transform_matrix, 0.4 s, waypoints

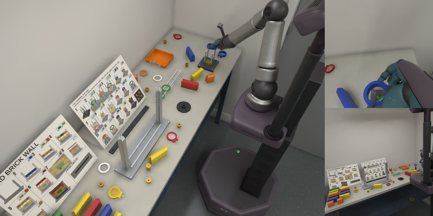R 462 -335 161, 71 -1 -70, -19 -96 -18, 31, tips 15 14 124, 14 77 125, 7 45 63, -11 43 56, -22 41 51. Base. Camera 1 1083 1258, 32 -56 -76, -86 -50 0
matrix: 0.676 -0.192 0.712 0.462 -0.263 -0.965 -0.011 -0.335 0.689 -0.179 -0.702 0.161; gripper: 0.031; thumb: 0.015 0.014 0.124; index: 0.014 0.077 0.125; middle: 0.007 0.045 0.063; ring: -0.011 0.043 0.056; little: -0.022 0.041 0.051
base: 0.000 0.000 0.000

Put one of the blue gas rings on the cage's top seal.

matrix: 0.680 -0.191 0.708 0.462 -0.262 -0.965 -0.009 -0.334 0.685 -0.180 -0.706 0.143; gripper: 0.016; thumb: 0.017 0.045 0.117; index: 0.019 0.047 0.118; ring: -0.010 0.043 0.056; little: -0.021 0.041 0.052
